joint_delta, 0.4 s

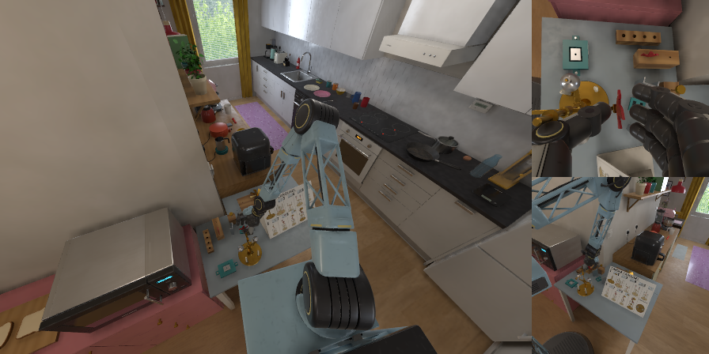R joints 17 61 25 127 -23 -11 11, 543 181 255, 11 44 -89, 98 8 16, 24, tips 0 -25 176, 30 24 179, 0 23 178, -30 25 179. Torso joints 886. Base. Camera 17 183 1237, 66 -17 -73, -25 -97 0

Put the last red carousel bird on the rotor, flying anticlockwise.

R509473514514504514506501t500500500i500499500m500501500r500498499 B500500500
